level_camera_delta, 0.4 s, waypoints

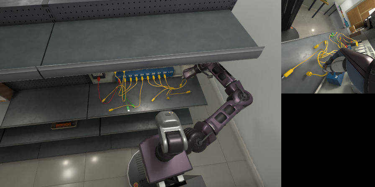R 309 794 574, 0 96 29, -94 10 -33, 0, tips 13 33 106, 18 41 105, 3 41 106, -11 38 102, -23 40 92. Base. Camera 2001, -1 87 50, 100 1 0

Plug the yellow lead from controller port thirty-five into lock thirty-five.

R498504503501498497500t501523491i498489495m500494497r500500500l500501500 B500500500
